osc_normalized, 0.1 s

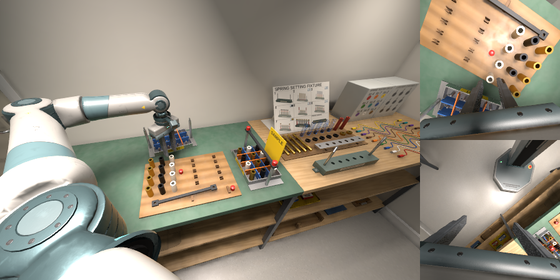R 444 -275 329, 0 0 -100, 0 100 0, 128. L 439 533 94, 0 0 -100, -100 1 0, 38. Base. Head 37 39. Camera 123 53 603, 62 47 -63, 60 -80 0

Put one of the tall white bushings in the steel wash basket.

[0.000, 0.000, 0.000, 0.000, 0.000, 0.000, -1.00, 0.000, 0.000, -0.025, 0.000, 0.000, 0.000, 0.41, 0.000, 0.000, 0.000, 0.000, 0.000]
